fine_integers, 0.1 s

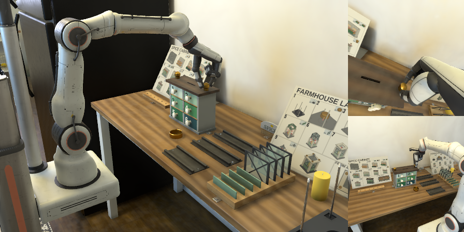R 663 -8 233, 1 0 -100, 97 -25 0, 11, tips 19 44 176, 24 88 177, 9 63 99, -14 59 88, -31 57 80. Base. Camera -218 -1162 694, 48 78 -39, 85 -53 -2
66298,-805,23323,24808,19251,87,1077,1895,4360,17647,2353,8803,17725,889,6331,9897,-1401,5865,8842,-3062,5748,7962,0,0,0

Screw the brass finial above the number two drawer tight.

66271,-711,23383,24818,19245,80,1090,2076,4113,17648,2178,9048,17726,886,6324,9899,-1406,5859,8852,-3044,5757,7919,-14,-10,-2
